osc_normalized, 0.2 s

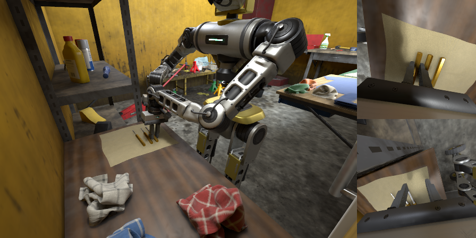R 294 -254 859, 20 0 -98, -97 15 -20, 45. L 344 -115 836, 13 0 -99, 99 -3 13, 13. Base. Camera 590 516 1269, -46 -76 -46, -85 52 -2

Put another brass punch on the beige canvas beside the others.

[0.000, 0.000, 0.000, 0.000, 0.000, 0.000, 0.19, -0.012, -0.005, 0.004, 0.000, 0.000, 0.000, 0.49, 0.000, 0.000, 0.000]
